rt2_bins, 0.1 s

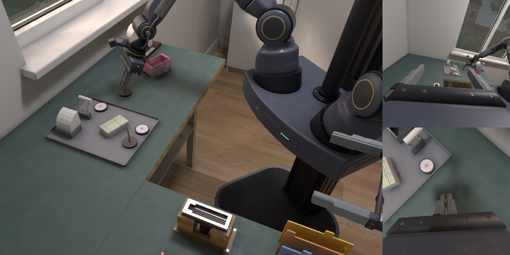R 508 -449 46, 44 -1 -90, -1 -100 0, 5. L 386 329 359, 57 -82 -7, -81 -57 15, 110. Camera 721 499 724, -34 -64 -69, -89 45 3

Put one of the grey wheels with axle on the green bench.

0 128 128 128 128 128 128 204 128 128 128 128 128 128 0
